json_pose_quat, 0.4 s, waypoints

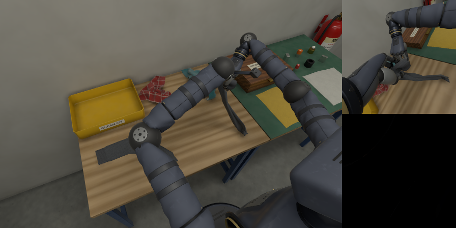R 595 -216 192, -12 23 -97, -44 86 26, 10, tips 15 35 124, 23 59 125, 6 59 125, -10 40 66, -22 39 60. L 530 -127 291, -3 -11 -99, -78 62 -5, 7, tips 21 -48 121, 23 -94 128, 5 -47 126, -10 -43 56, -22 -42 51. Base. Camera 113 302 875, 54 -24 -81, -42 -91 -1
{"right": {"position": [0.595, -0.216, 0.192], "rotation": [0.031, 0.234, -0.963, -0.127], "gripper": 0.010, "thumb": [0.015, 0.035, 0.124], "index": [0.023, 0.059, 0.125], "middle": [0.006, 0.059, 0.125], "ring": [-0.010, 0.040, 0.066], "little": [-0.022, 0.039, 0.060]}, "left": {"position": [0.530, -0.127, 0.291], "rotation": [0.037, 0.432, -0.900, 0.045], "gripper": 0.007, "thumb": [0.021, -0.048, 0.121], "index": [0.023, -0.094, 0.128], "middle": [0.005, -0.047, 0.126], "ring": [-0.010, -0.043, 0.056], "little": [-0.022, -0.042, 0.051]}, "base": [0.000, 0.000, 0.000]}

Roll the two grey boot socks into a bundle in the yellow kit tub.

{"right": {"position": [0.593, -0.218, 0.179], "thumb": [0.015, 0.035, 0.125], "index": [0.023, 0.060, 0.126], "middle": [0.006, 0.060, 0.125], "ring": [-0.011, 0.040, 0.066], "little": [-0.021, 0.038, 0.059]}, "left": {"position": [0.534, -0.127, 0.292], "rotation": [0.036, 0.432, -0.900, 0.045], "gripper": 0.000, "thumb": [0.017, -0.055, 0.118], "index": [0.023, -0.093, 0.128], "middle": [0.005, -0.037, 0.120], "ring": [-0.011, -0.044, 0.056], "little": [-0.021, -0.041, 0.051]}}
